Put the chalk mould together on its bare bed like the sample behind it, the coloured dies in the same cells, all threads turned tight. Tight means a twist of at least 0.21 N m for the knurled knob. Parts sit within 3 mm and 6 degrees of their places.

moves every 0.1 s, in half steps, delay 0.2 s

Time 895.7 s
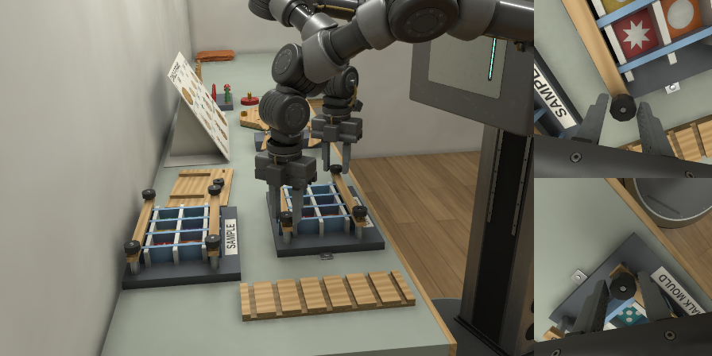C523 R535619537500600500589500455036e500520576 L503619476500600500584500446036e555517456

R500498500500406500500e500496500 L500500500500404500500
R500500500500378500500 L500500500500378500500
R500500500500372500500 L501500498500372500500
R500500500500370500500e504498497 L501500498500372500500
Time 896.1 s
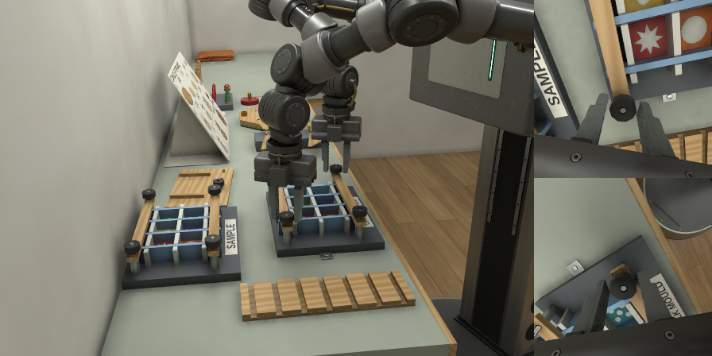C523 R535619537500600500600500495036e500519576 L503619476500600500599500486036e555520454

R500500500500372500500 L500500500500372500500
R500500500500372500500 L499500502500372500500
R500500500500370500500 L500500500500370500500
R500500500500372500500e501496498 L500500500500372500500e499520493
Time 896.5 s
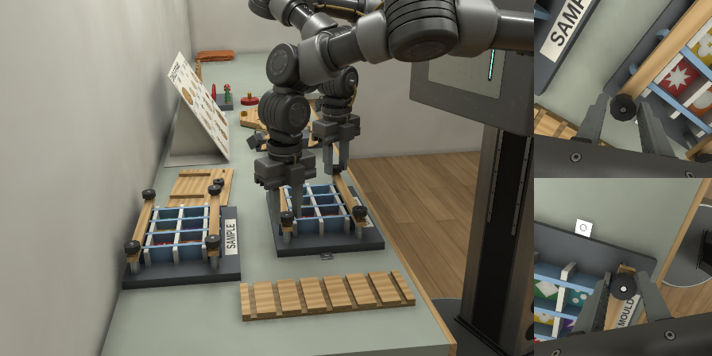C523 R535619537500600500567500574036e500519577 L503619476500600500574500568036e555527450

R500500500500370500500 L502500501500372500500e500510496
R500498500500370500500 L502498501500372500500e498500504
R502500501500372500500 L502500501500372500500e499500502
R500500500500372500500 L500500500500370500500e499500502
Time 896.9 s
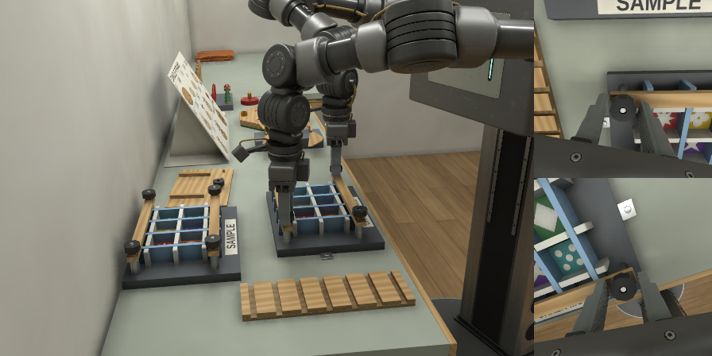C523 R535619537500600500485500599036e500519576 L503619476500600500495500600036e555529449

R500500500500372500500 L500500500500372500500e499502502
R501500498498370499500 L501500498500372500500e499500502
R503500499498372499500 L500498500500372500500e500500500
R502500501500372500500 L500498500500372500500e499500502
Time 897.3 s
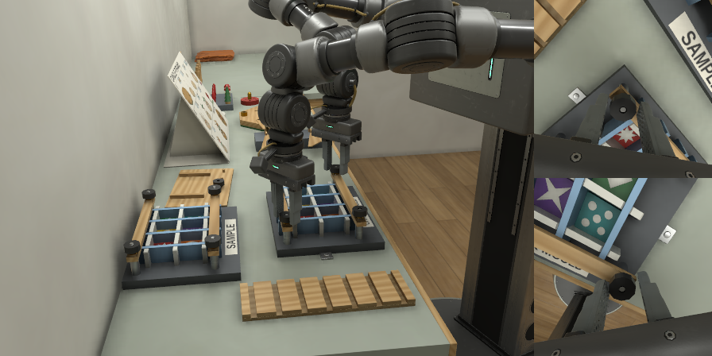C523 R535619537500600500414500550036e500519576 L503619476500600500419500559036e555529449

R500500500500370500500 L500500500500372500500e499502502
R500498500500370500500 L500500500500372500500e500500500
R500500500500372500500 L500500500500372500500e500502500
R500500500500372500500 L500500500500372500500e500502500
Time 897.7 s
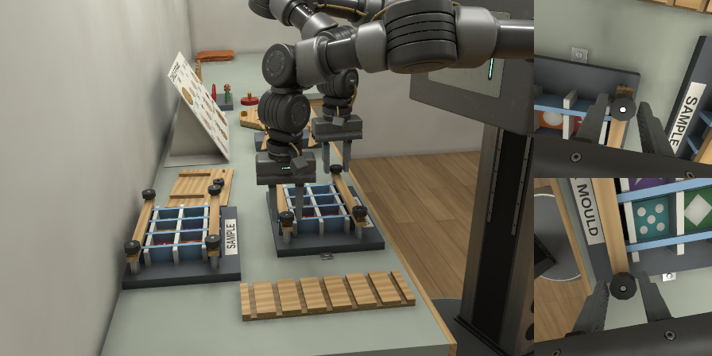C523 R535619537500600500406500465036e500519576 L503619476500600500403500475036e555530449

R500500500500378500500 L502500501500378500500e501500498
R500498500500406500500 L501500503502404501500e500498500
R500500500500438500481 L500500500502438501481
R500500500500470500500 L500500500500470500500
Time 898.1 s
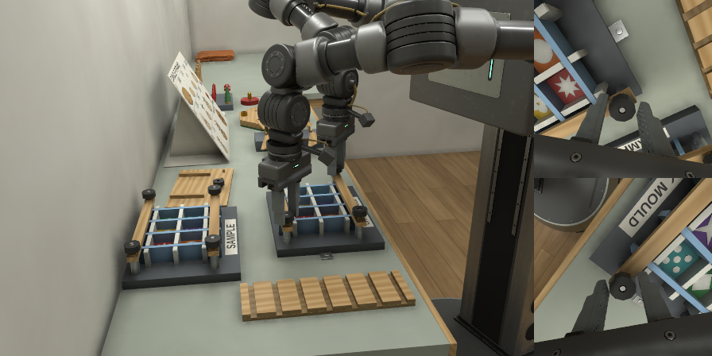C523 R535619537500600500464500407036e500518576 L503619476500600500455500411036e555530449

hold
hold
R500500500500500500500
hold
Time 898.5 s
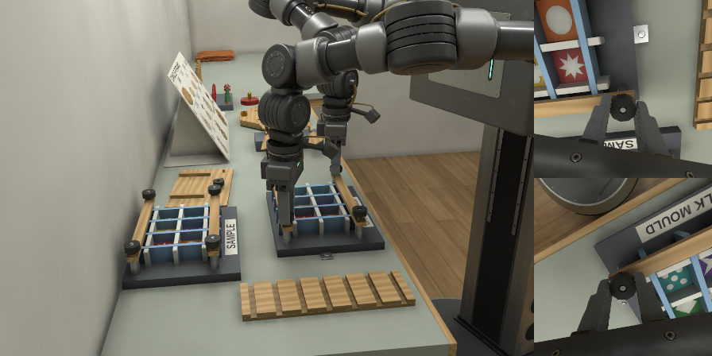C523 R535619537500600500483500401028e500519576 L503619476500600500473500404028e555530449

L500500500500500500500
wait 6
R499500502500550500500 L500500500500548500500
R499500502500598500500 L500500500500598500500
R499500502500626500500 L500500500500626500500e501468512
R500500500500630500500 L500500500500628500500
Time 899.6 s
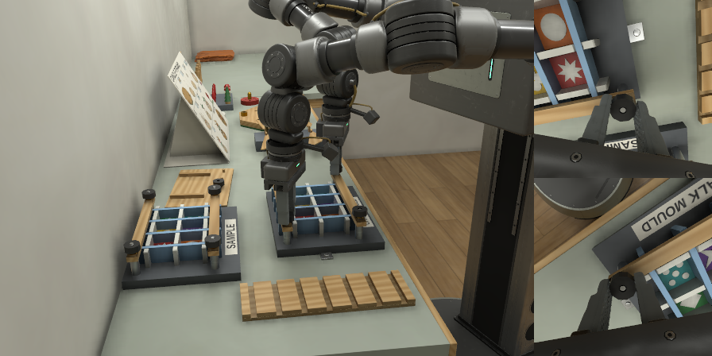C523 R535619537500600500454500411028e500519576 L503619476500600500446500416028e555529450

R500500500500630500500e500496500 L500500500500626500500
R500500500500630500500 L500500500500628500500
R500500500500628500500 L500500500500628500500
R500500500500628500500e500498500 L500500500500626500500e501488507
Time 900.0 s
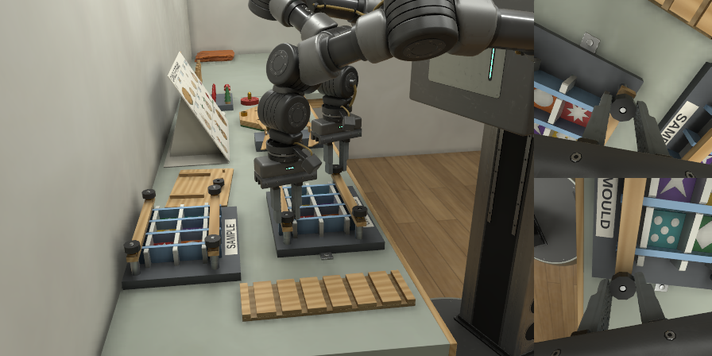C523 R535619537500600500402500480028e500519576 L503619476500600500401500489028e555522452

R500500500500630500500 L500500500500628500500e500500500
R499500502500630500500 L500500500500628500500e501502498
R499500502500628500500 L500500500500626500500e502496501
R499500502500628500500 L500500500500626500500e501500498
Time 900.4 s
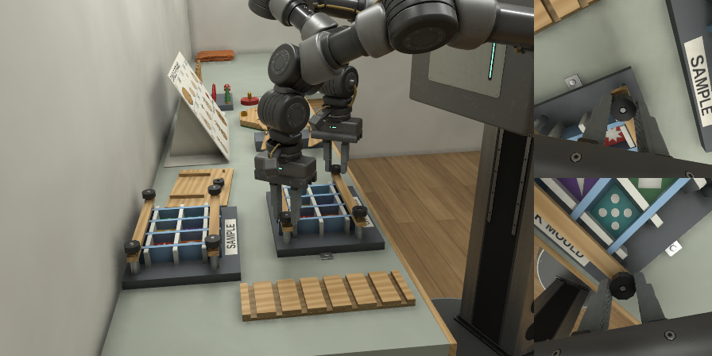C523 R535619537500600500422500563028e500519577 L503619476500600500428500569028e555521454

R499500502500630500500 L500500500500628500500e502500496
R499500502500630500500 L500500500500628500500e501500498
R499500502500630500500 L500500500500628500500e501500498
R499500502500628500500 L500500500500626500500e502498496
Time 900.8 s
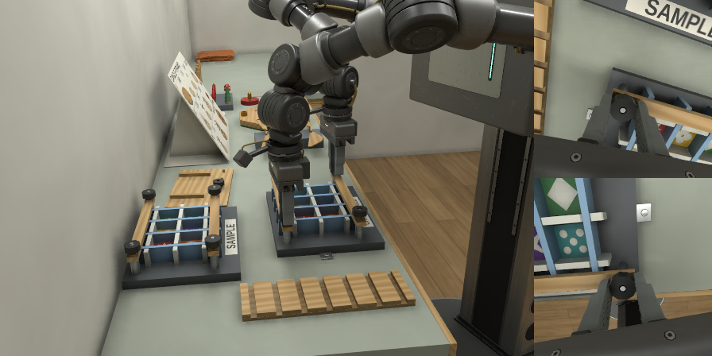C523 R535619537500600500500500600028e500519576 L503619476500600500507500600028e555521454

R499500502500630500500 L500500500500628500500e502500496
R499500502500628500500 L500500500500628500500e502500496
R499500502500630500500 L500500500500628500500e502500496
R499500502500630500500 L500500500500628500500e502498496
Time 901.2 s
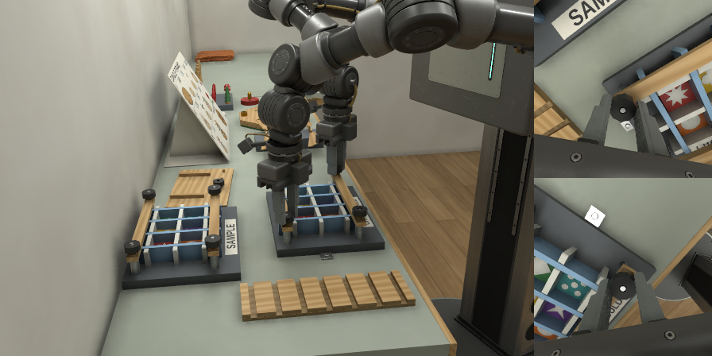C523 R535620537500600500577500564028e500519576 L503619476500600500581500559028e555521454

R499500502501630498500 L500500500500628500500e501498498
R499500502501622498500 L500500500500622500500
R499500502501596498500 L500500500500596500500
R499500502500562500510 L500500500500562500510
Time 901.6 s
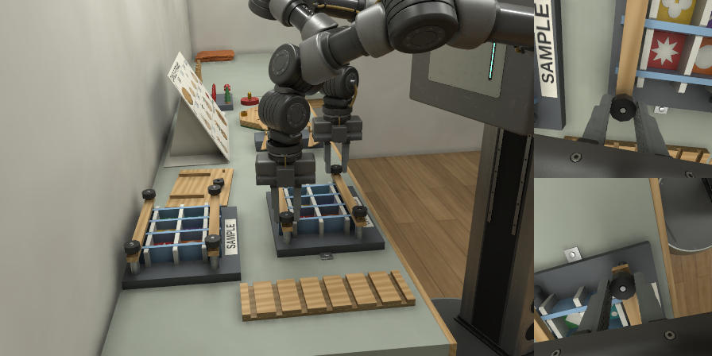C523 R535620537500600500598500482028e500519576 L503619476500600500597500477028e555520454

R499500502500530500508 L500500500500528500508
L500500500500510500500
hold
R502500501501492498500 L500498500500492500500
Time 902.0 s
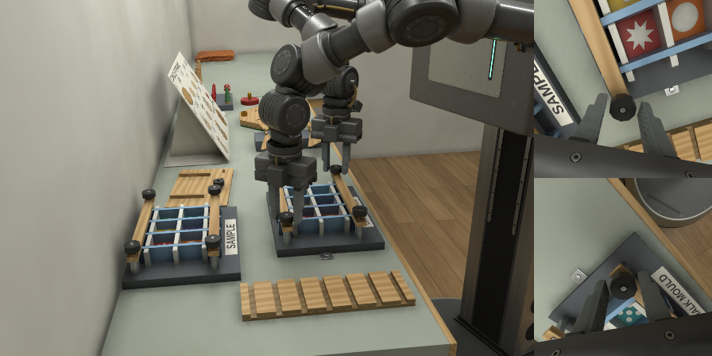C523 R535620537500600500589500455036e500520577 L503619476500600500587500451036e555518455

R502500501500452500500 L500498500500452500500
R500500500500408500500e504496497 L500500500500408500500
R500500500500380500500 L500502500500382500500
R500500500500376500500 L500500500500376500500
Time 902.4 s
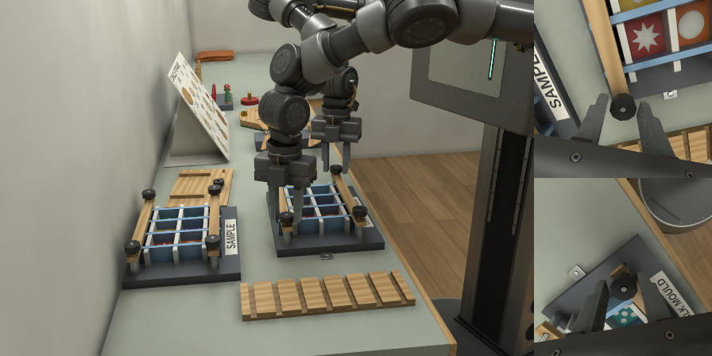C523 R535620537500600500599500483036e500520577 L503619476500600500598500479036e555520454

R500498500500376500500 L500500500500378500500
R500500500500376500500e502496496 L500500500500376500500
R500500500500376500500 L500500500500376500500
R500500500499376502500 L501500498500376500500
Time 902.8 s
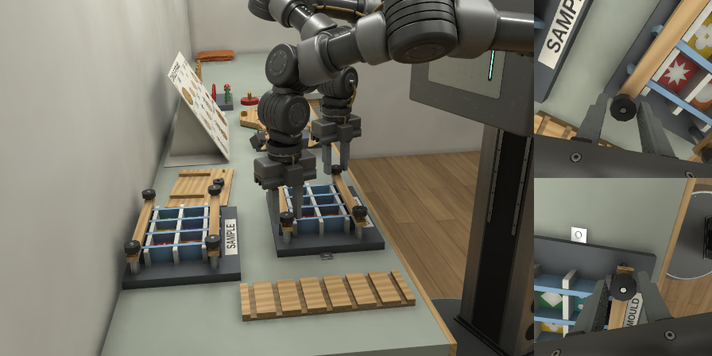C523 R535620537500600500578500563036e500520577 L503619476500600500581500559036e555526451

R501498498499376502500 L503500499500378500500e500512496
R500500500500374500500 L502500501500376500500e499500502
R500500500500374500500 L499498502500376500500
R502500501500376500500e500496500 L499498502500376500500e499502502
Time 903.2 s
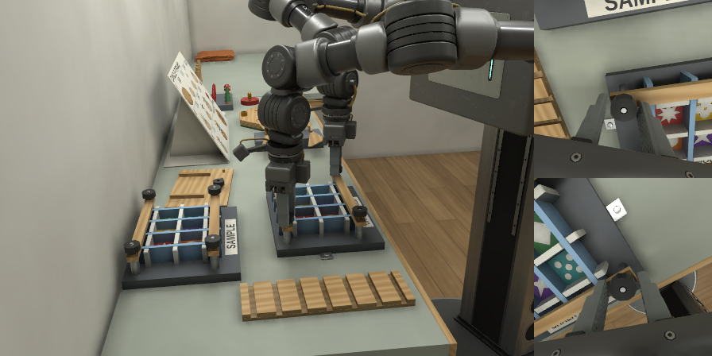C523 R535620537500600500503500600036e500520577 L503619476500600500509500600036e555529449

R500500500500376500500 L500500500500376500500e500498500
R500500500500374500500 L501500498498376499500e499492506
R500498500500374500500 L503500499500376500500e499500502
R502500501500376500500 L502500501500376500500e500500500
